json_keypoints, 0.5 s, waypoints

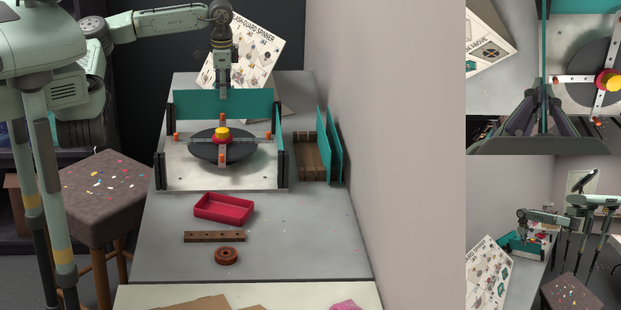R 714 177 135, 1 1 -100, -50 -87 -1, 3. Base. Camera -167 -1439 908, 43 77 -47, 87 -50 -2
{"arm": {"points": [712.3, 175.4, 255.4, 719.4, 186.5, 135.6, 707.9, 166.6, 135.2]}, "base": [0.0, 0.0, 0.000]}

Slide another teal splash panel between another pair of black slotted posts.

{"arm": {"points": [712.3, 179.2, 198.4, 717.8, 187.4, 78.4, 707.8, 170.1, 78.4]}, "base": [0.1, 0.0, 0.000]}
